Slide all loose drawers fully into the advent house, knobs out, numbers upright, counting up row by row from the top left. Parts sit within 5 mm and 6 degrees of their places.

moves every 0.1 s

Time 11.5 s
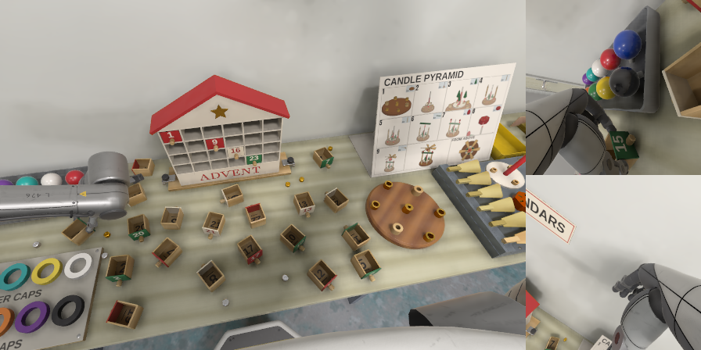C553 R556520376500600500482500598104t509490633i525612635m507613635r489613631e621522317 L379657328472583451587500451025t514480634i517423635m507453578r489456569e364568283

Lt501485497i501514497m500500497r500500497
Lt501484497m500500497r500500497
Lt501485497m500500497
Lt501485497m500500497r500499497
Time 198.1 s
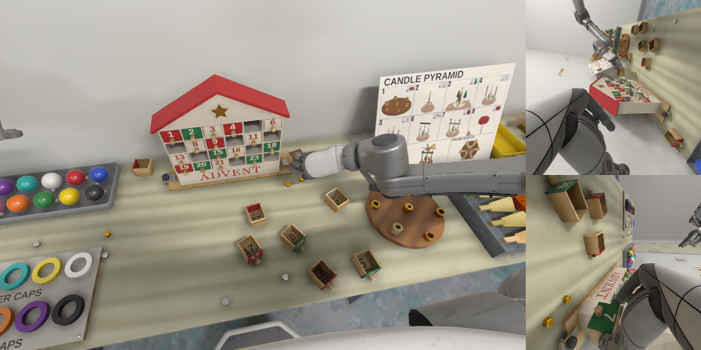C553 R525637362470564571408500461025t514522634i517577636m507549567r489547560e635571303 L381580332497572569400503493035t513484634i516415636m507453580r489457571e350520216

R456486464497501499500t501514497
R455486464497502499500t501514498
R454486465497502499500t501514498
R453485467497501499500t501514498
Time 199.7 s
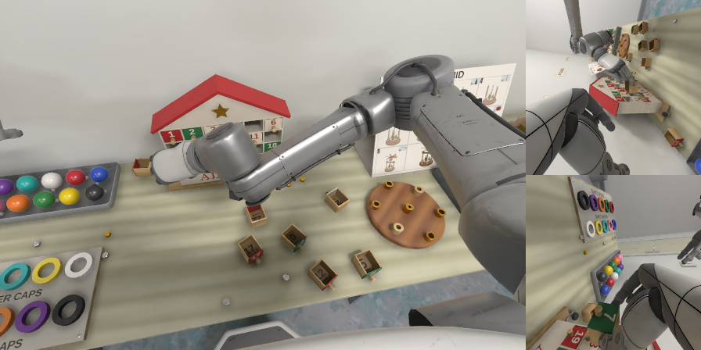C553 R450618345477571566406501466025t514522634i517577636m507549567r489547560e569568345 L381581332497572569400503493035t513484634i516415636m507453580r489457571e351520216

R495497507
hold
hold
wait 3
R502499500
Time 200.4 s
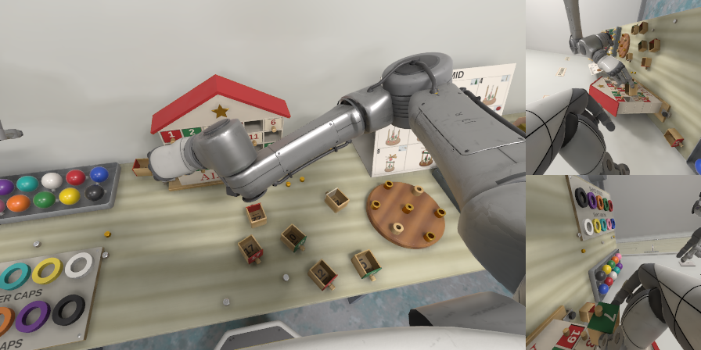C553 R449617346476571566406500466025t514522634i517577636m507549567r489547560e567567345 L381581332497572569400503493035t513484634i516415636m507453580r489457571e351520216

hold
R502499500
hold
hold
hold
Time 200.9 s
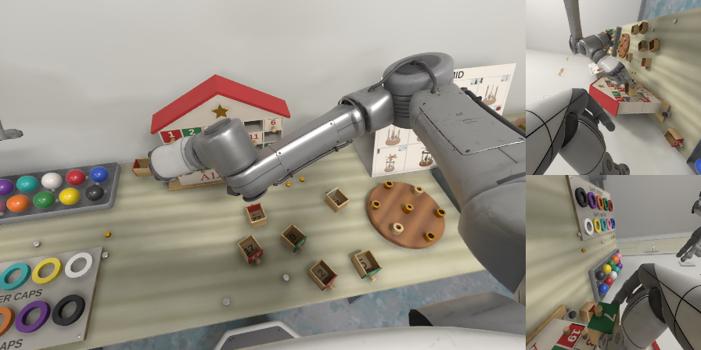C553 R449617346476571566406500466025t514522634i517577636m507549567r489547560e568567345 L381581332497572569400503493035t513484634i516415636m507453580r489457571e351520216

R501499502
R501499504500501500500
R500499507
R499499509
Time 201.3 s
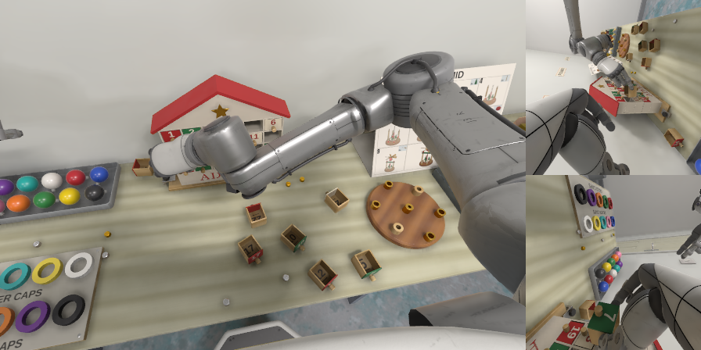C553 R449617349477571566406500467025t514522634i517577636m507549567r489547560e568567345 L381581332497572569400503493035t513484634i516415636m507453580r489457571e351520216

R500499508
R501498505
R501498503
R501497502501501501500
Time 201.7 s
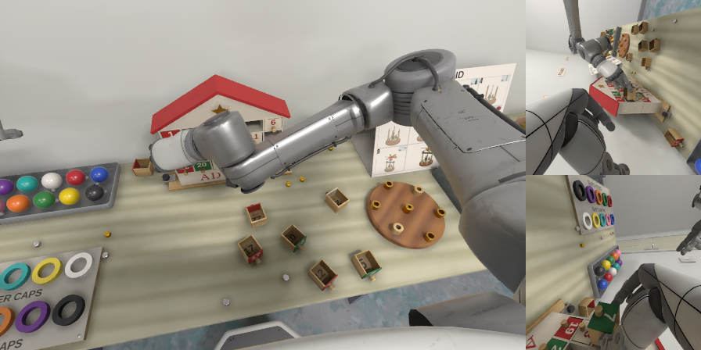C553 R449617351477571566406500467025t514522634i517577636m507549567r489547560e568566345 L381581332497572569400503493035t513484634i516415636m507453580r489457571e351520216

R500499500504505502500
R498502499508508502500
R496504499510510502500
R496504501510510503500
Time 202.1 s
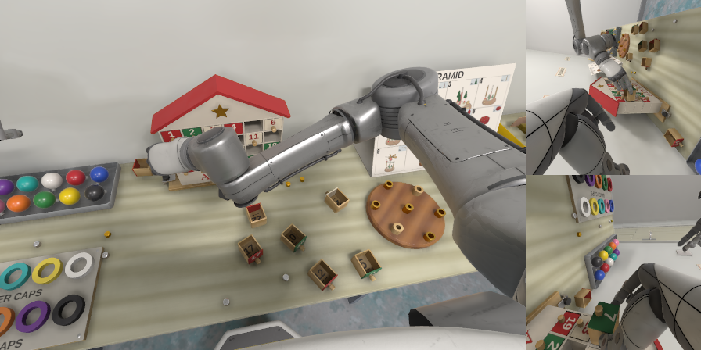C553 R448618352483563575403500478025t514522634i517577636m507549567r489547560e565573344 L381581332497572569400503493035t513484634i516415636m507453580r489457571e351520216

R496504503508508502500
R497503505505505501500
R498501509
R499500512
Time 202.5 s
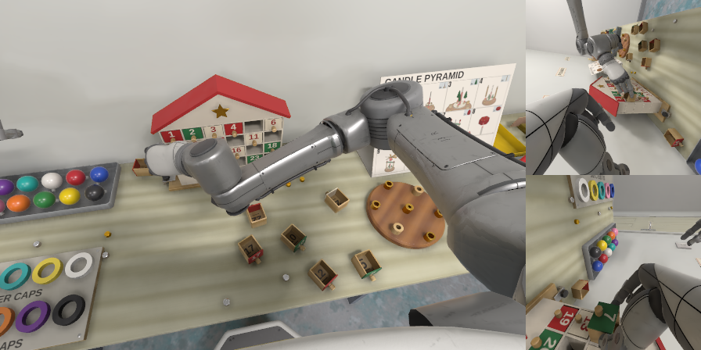C553 R446619354487559580401500484025t514522634i517577636m507549567r489547560e561578343 L381581332497572569400503493035t513484634i516415636m507453580r489457571e351520216

R499500513
R499499511
hold
R501499502
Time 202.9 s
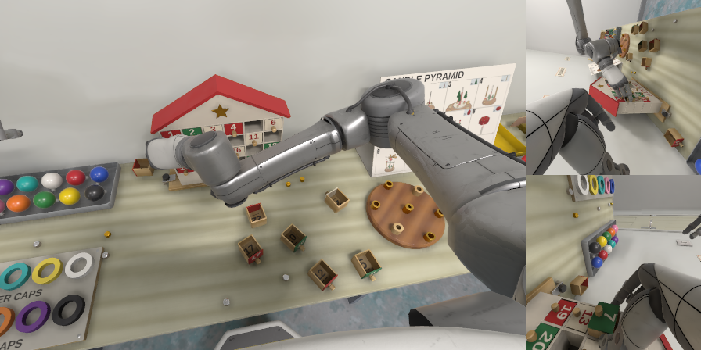C553 R446619359487559580401500484025t514522634i517577636m507549567r489547560e561577343 L381581332497572569400503493035t513484634i516415636m507453580r489457571e351520216

hold
hold
Rt502510498i501489498
Rt500503500i500496500
Rt500499500i500501500
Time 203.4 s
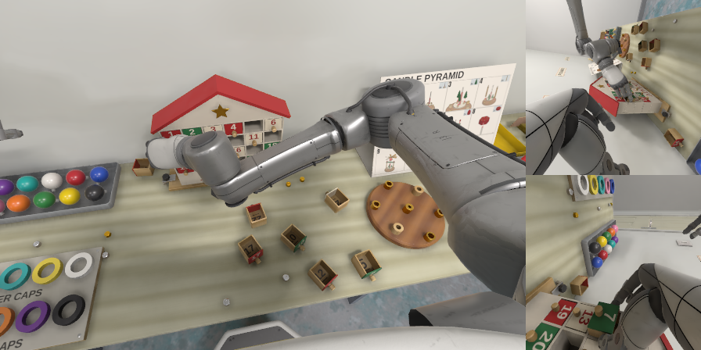C553 R446619359487559580401500484026t514521634i516578636m507549567r489547560e561577343 L381581332497572569400503493035t513484634i516415636m507453580r489457571e351520216

hold
Rt500499500i500501500
Rt500499500
Rt499497500i500503500
Rt499495500i500505500m500499504r500499503
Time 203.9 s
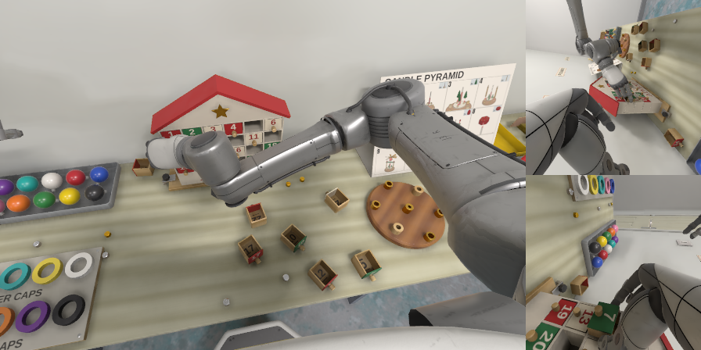C553 R446619359487559580401500484029t513519634i516580636m507549567r489547560e561577343 L381581332497572569400503493035t513484634i516415636m507453580r489457571e351520216

Rt499495500m500499506r500497506
Rm500500506r500497507
R501499498t500497500m500500507r500498507
R502499493t500497500i500501500m500500506e499498501
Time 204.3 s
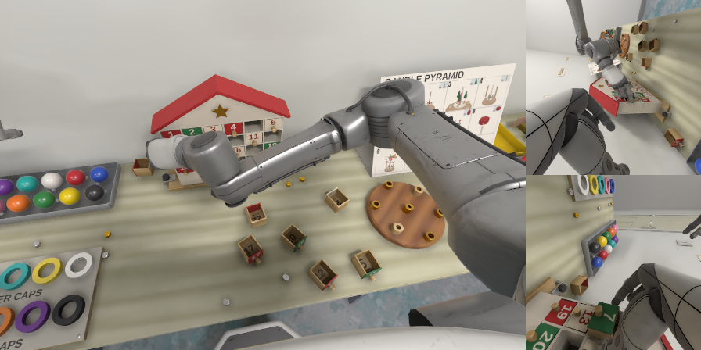C553 R446619359487559580401500484035t513515634i516584636m507548575r489544568e561577343 L381581332497572569400503493035t513484634i516415636m507453580r489457571e351520216

R503499487t500499500m500499505r500500503
R504500481t500502500
R504502476r500500501
R500505478
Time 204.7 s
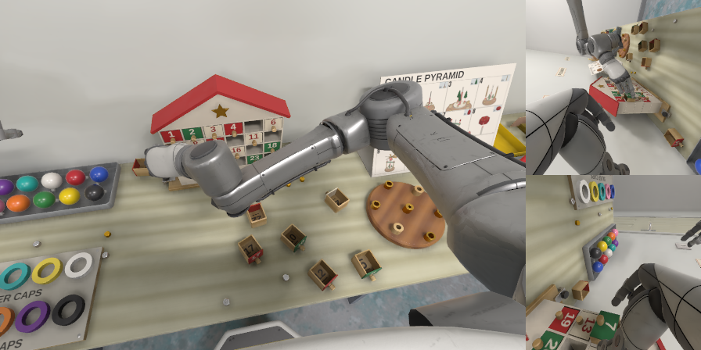C553 R446619352487558580401500484035t513515634i516585636m507547579r489544571e560579343 L381580332498572569400503493035t513484634i516415636m507453580r489457571e351520216

R495508483m500500501
R488509490
R484508494
R485504498
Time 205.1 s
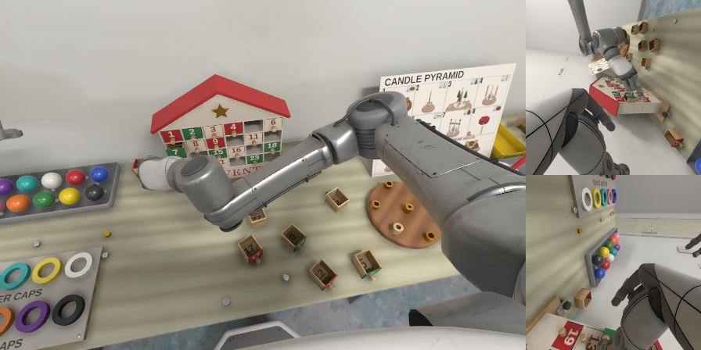C553 R442623347487559580401500484034t513516634i516585636m507547580r489543571e555583341 L381580332497572569400503493035t513484634i516415636m507453580r489457571e351520216

R489501501e488498500
R494499506
R498498510
R499499512
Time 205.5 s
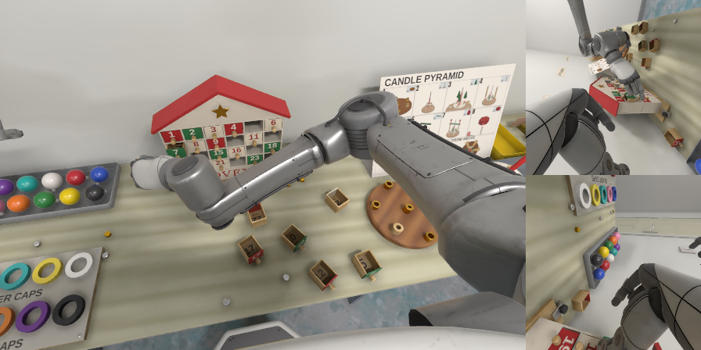C553 R439624350487559580401500484034t513516634i516585636m507547580r489543571e552582341 L381581332497572569400503493035t513484634i516415636m507453580r489457571e351520216

R499499511
R499499510
R500498508
R501499505
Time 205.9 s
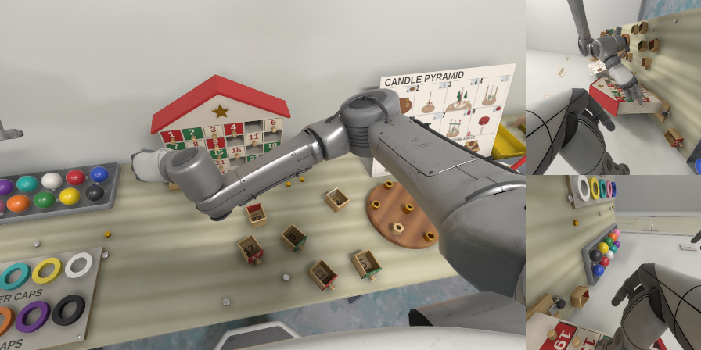C553 R438624354487559580401500484034t513516634i516585636m507547580r489543571e552582341 L381581332497572569400503493035t513484634i516415636m507453580r489457571e351520216

hold
hold
hold
R502498496t500497500i500503499
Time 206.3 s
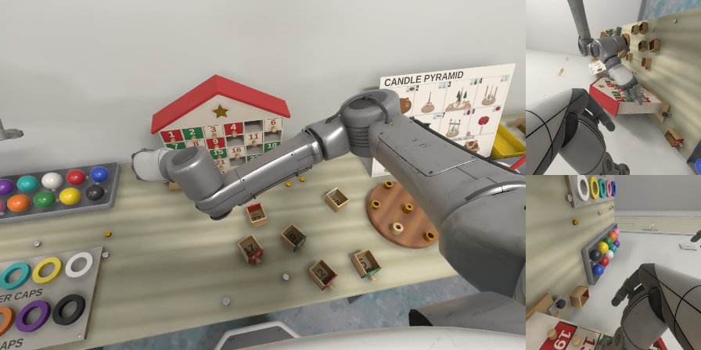C553 R438624354487559580401500484034t513516634i516585636m507547580r489543571e552582342 L381581332497572569400503493035t513484634i516415636m507453580r489457571e351520217

R505496490
R511492487497499500500i500502500
R519487487493498499500e516484506
R529485488488496498500e526475508
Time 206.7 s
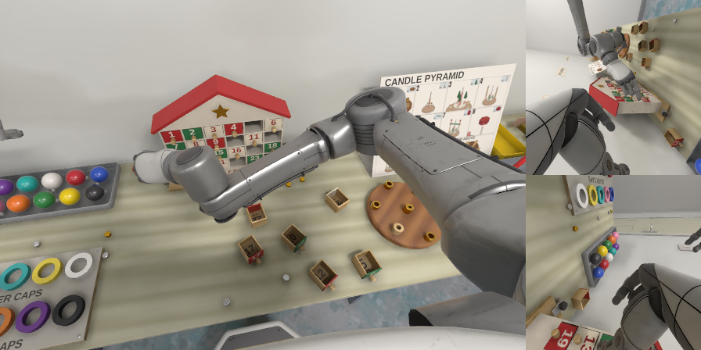C553 R442621350486562577401500483038t513514634i516588636m507547580r489543571e556579342 L381581332498572569400503493035t513484634i516415636m507453580r489457571e351520216

R537487488485496497500e537471508
R543490489483495496500e543469505
R547491491481495496500e548463502
R550492493480495495500
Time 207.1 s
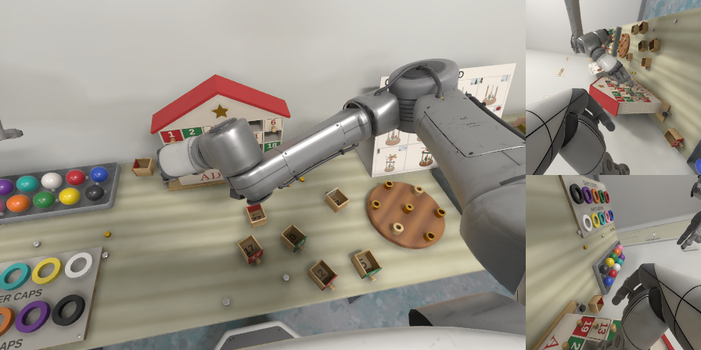C553 R458618345485578560403500476038t513513634i516588636m507547580r489543571e573567344 L381581332498572569400503493035t513484634i516415636m507453580r489457571e351520216

R552494495480495494500
R554495497480494494500
R556496499480494494500
R558497501481495493500
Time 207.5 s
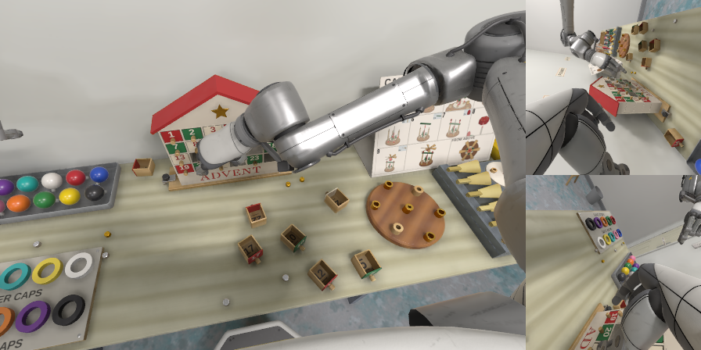C553 R479617343488592536405500468038t513513634i516588636m507547580r489543571e593547341 L381581332498572569400503493035t513484634i516415636m507453580r489457571e351520216

R557497503482496493500
R552497505483496493500
R547498506485497494500e510458486
R544499506485497494500e516492489
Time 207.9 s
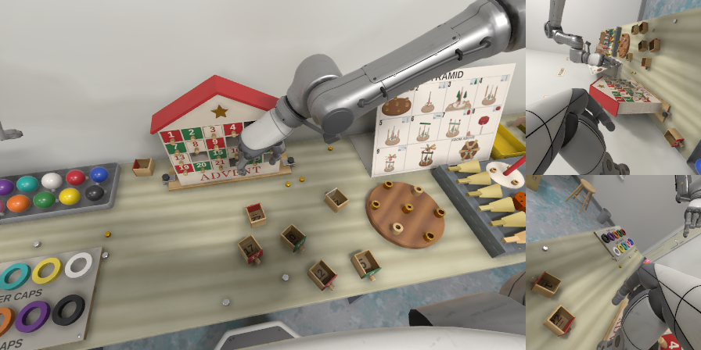C553 R500616344494599514407500462038t512513634i516588636m507547580r489543571e601523334 L381581332498572569400503493035t513484634i516415636m507453580r489457571e351520216

R548503505483496492500
R548504507482495491500
R544507509481494491500
R538511510481494491500
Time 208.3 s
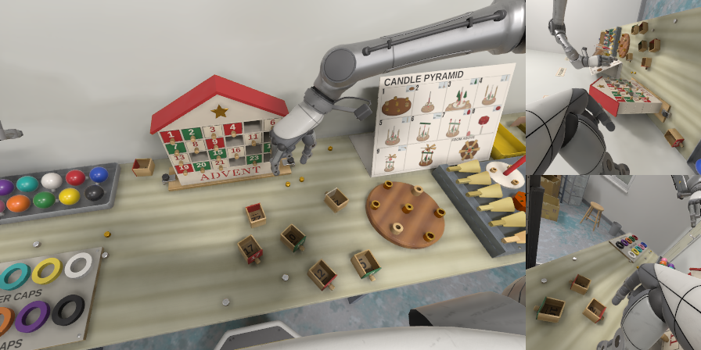C553 R519618346504599491410500457038t512513634i516588636m507547580r489543571e608530331 L381580332497572569400503493035t513484634i516415636m507453580r489457571e350520216

R530515512482494490500e485521513
R523519514482494490500e473521519
R517523515482494490500
R514526515484495490500
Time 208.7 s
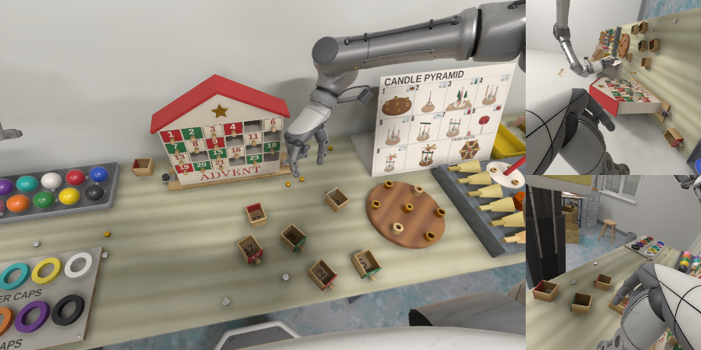C553 R530625351518593467414499450038t512513634i516588636m507547580r489543571e601538337 L381580332497572569400503493035t513484634i516415636m507453580r489457571e351520216

R515529513486495490500
R516528509489496492500
R515524504493497495500
R512517501497498497500
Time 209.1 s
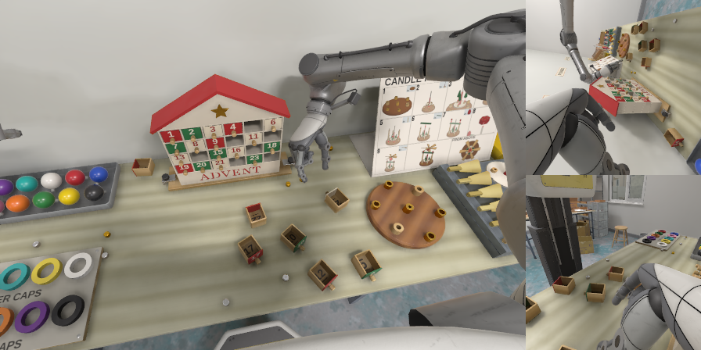C553 R536636354529584454416499445038t512513634i516588636m507547580r489543571e591550341 L381580332497572569400503493035t513484634i516415636m507453580r489457571e351520215

R507508499
hold
hold
R506503498
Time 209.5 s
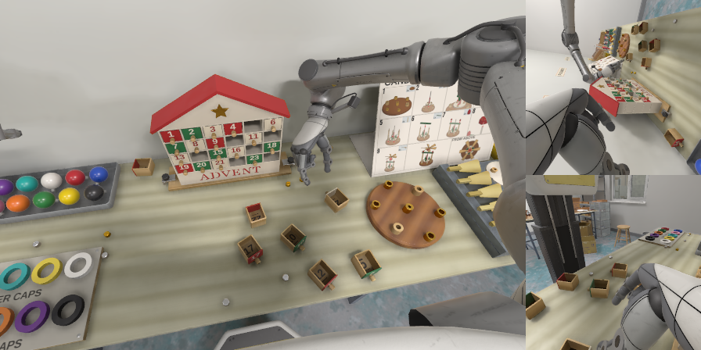C553 R537638355531583454417500444038t512513634i516588636m507547580r489543571e591552341 L381580332497572569400503493035t513484634i516415636m507453580r489457571e351520216

R514508497e504502498
R523513495e509505496
R528517495e512507494
R527521494e509510495
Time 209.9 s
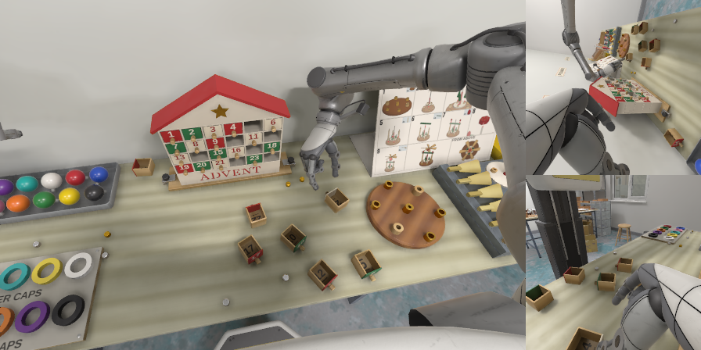C553 R544642353531583454417500445038t512513634i516588636m507547580r489543571e595553340 L381581332498572569400503493035t513484634i516415636m507453580r489457571e351520216

R523522495t500501500i500498500
R513523497t501505500i500495500
R505523498t501508500i500492500
R501520499t502510500i500490500
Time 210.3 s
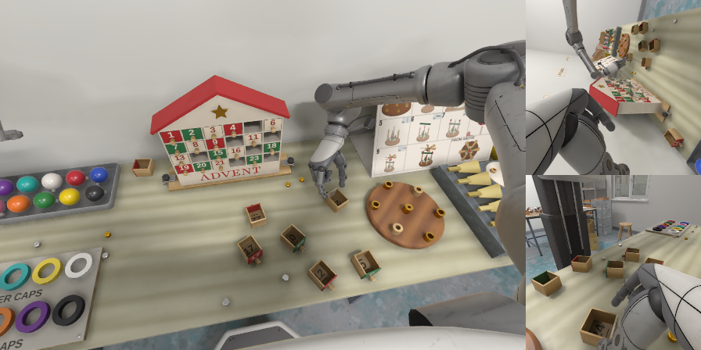C553 R551653352531583453417500445031t513517634i516583636m507547580r489543571e596560339 L381581332497572569400503493035t513484634i516415636m507453580r489457571e350520216

R500515499t501509500i500494500
R501508499t501503501
Rt500501500i501494499m500500499
R501500499t500506498i501488497m500500497r500500497
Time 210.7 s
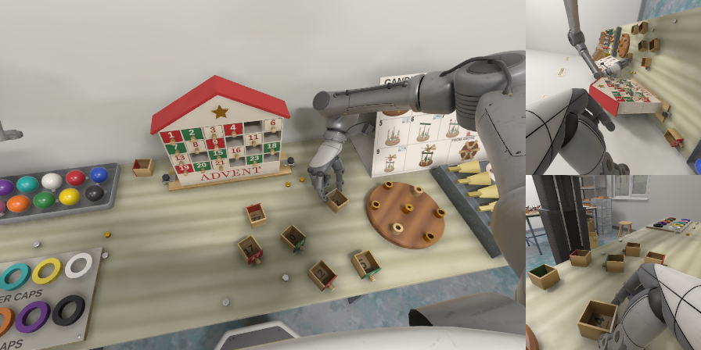C553 R551657352531583453417500445025t514521635i516579636m507547580r489543571e595563339 L381581332497572569400503493035t513484634i516415636m507453580r489457571e351520216

Rt500511497i501484496m500500496
Rt500513497i501487497r500500497
Rt501516497i502487497m500500497r500500497
Rt501516497m500500497r500500497
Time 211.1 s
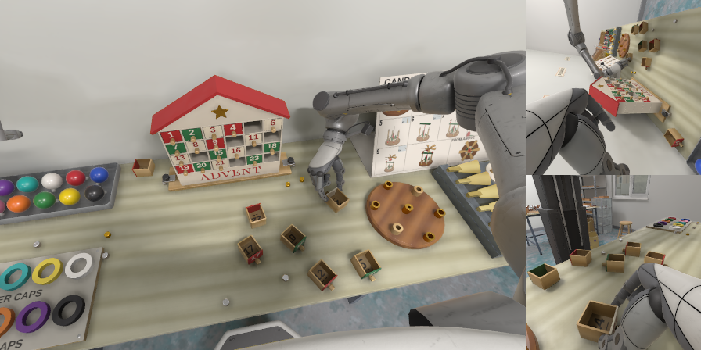C553 R551658352531583454417500444025t514521634i516576635m507547576r489544567e594563339 L381581332497572569400503493035t513484634i516415636m507453580r489457571e350520216

Rt501515497m500500497r500500497
Rt501515497m500500497r500501497
Rt501515497m500500497r500501497
R501498499t501514498m500500497r500501497
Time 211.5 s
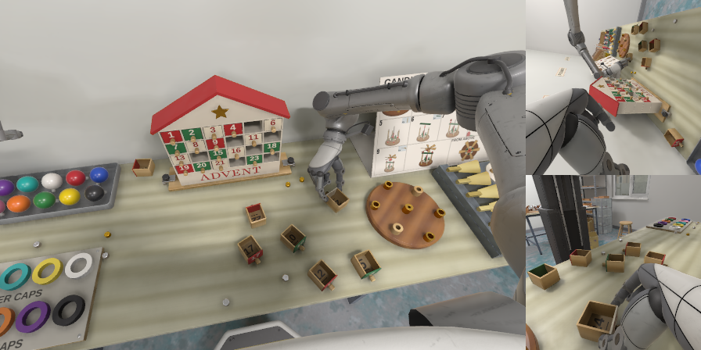C553 R551658352531583454417500444024t514521634i517576635m507547572r489544563e594563339 L381581332497572569400503493035t513484634i516415636m507453580r489457571e350520216

R501491499t501514498m500500497
R500483499t501515498m500501497r500501498
R500472497501495500500t501515497e502480502
R499464494501489500500t501515497m500501499r500502499e500474503
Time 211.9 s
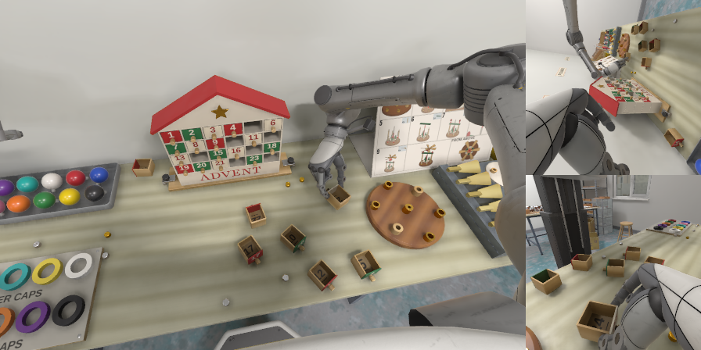C553 R551651352532583455418500442025t514521634i517576635m507548568r489545561e596558338 L381581332497572569400503493035t513484634i516415636m507453580r489457571e350520216

R498462491501482500500t501515497m500501499e496473504
R497465489500477501500t501514497e492477505
R496469487500473501500t501514497
R496473486500471501500t501515497
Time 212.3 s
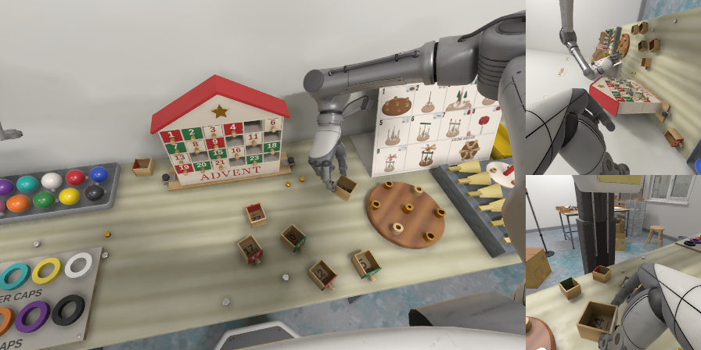C553 R550637348543584468439501421025t514521634i517576635m507549568r489547560e595547340 L381581332497572569400503493035t513484634i516415636m507453580r489457571e351520216

R495477486500469501500t501515497
R493480487500469501500t501515498e481488507
R491484489500470501500t501515498e478490508
R489487491500470501500t501515497e478491507
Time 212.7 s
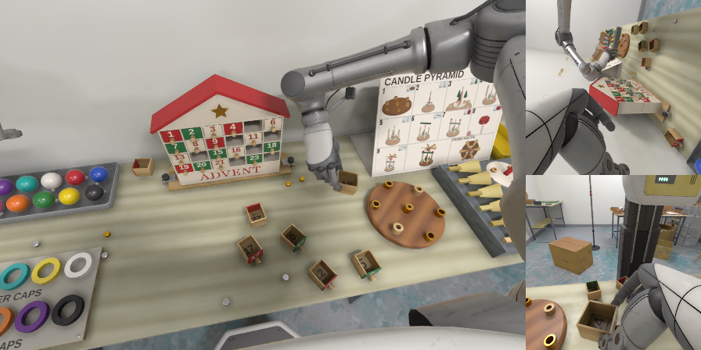C553 R548629345550585487473501404025t514521634i517576635m507549568r489547560e589541342 L381580332497572569400503493035t513484634i516415636m507453580r489457571e351520216

R487489493500470502500t501515497e477493507
R486492494500470502500t501515497e475495507
R484493495500470502500t501514497
R483496496500470501500t501514497
